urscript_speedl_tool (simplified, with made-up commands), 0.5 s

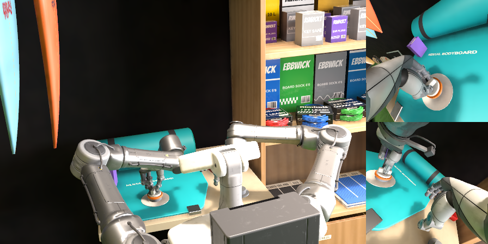R 50 771 1475, -15 95 28, -45 -31 84, 72, tips 11 7 134, 25 95 136, 7 95 136, -11 95 132. L -170 814 1475, -1 100 0, 85 1 -52, 8, tips 17 -39 134, 26 -65 136, 7 -61 133, -11 -44 68. Base. Camera 863, -2 34 94, 100 7 0

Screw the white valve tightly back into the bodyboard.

right: speedl(in_tool([0.000, 0.000, 0.000, 0.00, 0.00, 0.00]), a=5)
right: rq_move(78)
right: set_thumb([0.000, 0.000, 0.000])
right: set_index([0.000, 0.000, 0.000])
right: set_middle([0.000, 0.000, 0.000])
right: set_ring([0.000, 0.000, 0.000])
left: speedl(in_tool([0.001, 0.000, 0.000, 0.01, 0.00, 0.73]), a=5)
left: rq_move(255)
left: set_thumb([0.000, 0.000, 0.000])
left: set_index([0.000, 0.005, -0.001])
left: set_middle([0.000, 0.000, 0.000])
left: set_ring([0.000, -0.002, -0.009])
set_base([0.000, 0.000, 0.000])
